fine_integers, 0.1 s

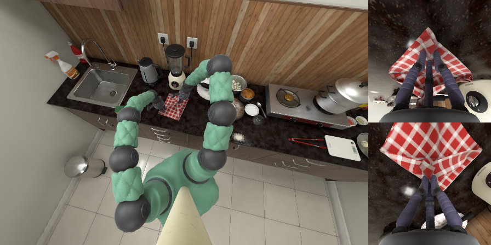R 547 -330 98, 18 19 -97, 93 30 23, 6. L 594 -177 27, -4 -20 -98, 94 31 -11, 20. Camera 28 -36 976, 35 -22 -91, -54 -84 0
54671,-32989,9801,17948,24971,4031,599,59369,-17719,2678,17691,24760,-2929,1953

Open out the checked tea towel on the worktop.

54691,-32983,9803,17949,24970,4041,472,59414,-17778,2787,17699,24773,-2927,957
